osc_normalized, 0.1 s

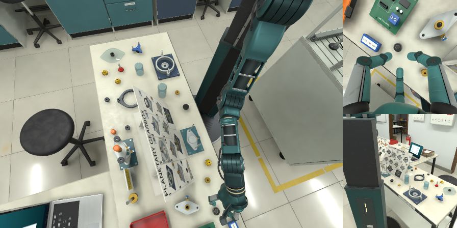R 591 182 83, 34 12 -93, -60 -73 -32, 41, tips 0 -29 152, 25 14 152, -25 14 152. Base. Camera 601 -88 787, -35 -11 -93, -44 89 6

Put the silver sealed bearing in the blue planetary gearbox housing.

[0.033, 0.011, -0.037, -0.018, 0.061, -0.008, 0.45, 0.000, 0.000, 0.000, 0.000, 0.000, 0.000, 0.000, 0.000, 0.000, 0.000, 0.000, 0.000]
